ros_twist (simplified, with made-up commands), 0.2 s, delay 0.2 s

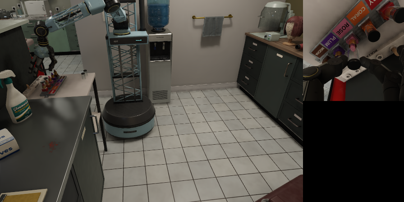R 610 -523 990, -12 -18 -98, 70 -71 4, 19, tips 0 -22 175, 30 95 176, 0 21 177, -30 97 175. Base. Camera 2019 52 1486, -86 9 -50, 12 99 -2

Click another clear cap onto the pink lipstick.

twist: {linear: {x: 0.000, y: 0.000, z: -0.031}, angular: {x: 0.00, y: 0.00, z: 0.00}}
gripper: {position: 0.005}
thumb: {thumb_x: 0.000, thumb_y: 0.000, thumb_z: 0.000}
index: {index_x: 0.000, index_y: 0.000, index_z: 0.000}
middle: {middle_x: 0.000, middle_y: 0.000, middle_z: 0.000}
ring: {ring_x: 0.000, ring_y: 0.000, ring_z: 0.000}
cmd_vel: {linear: {x: 0.000, y: 0.000}, angular: {z: 0.00}}
